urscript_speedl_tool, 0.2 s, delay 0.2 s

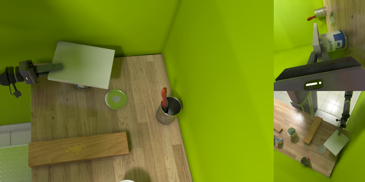R -198 989 558, 97 0 24, 0 100 0, 18. Camera 1115, 10 90 43, 99 -12 0

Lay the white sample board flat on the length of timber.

speedl(in_tool([0.011, -0.029, -0.001, 0.00, 0.00, 0.00]), a=5)
rq_move(255)
